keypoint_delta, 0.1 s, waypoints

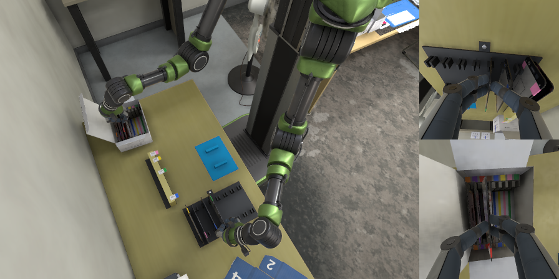R -391 1039 636, 2 98 18, 92 -9 37, 0, tips 0 -8 144, 12 7 146, -12 6 146. L 63 1080 190, -21 89 40, -89 -1 -46, 3, tips 0 11 145, 12 -9 147, -12 -9 147. Base. Camera 1963, 0 89 46, 100 0 0

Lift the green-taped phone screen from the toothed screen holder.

R488522521512504470512504470t500517491i500485492m500482490 L500502501504500500496500496t500497500i500505500m500503499 B500501500
